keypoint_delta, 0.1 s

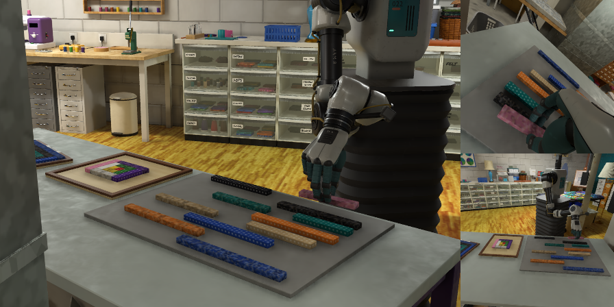R 209 419 1173, 0 100 0, -58 0 -81, 18, tips 15 30 124, 24 63 126, 7 64 125, -9 41 59, -21 40 53. Base. Camera 1316, 0 27 96, 100 0 0

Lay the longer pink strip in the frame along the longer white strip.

R469497470490499499513501520t501508498i500497499m500498499r499501499l500500499 B500500500
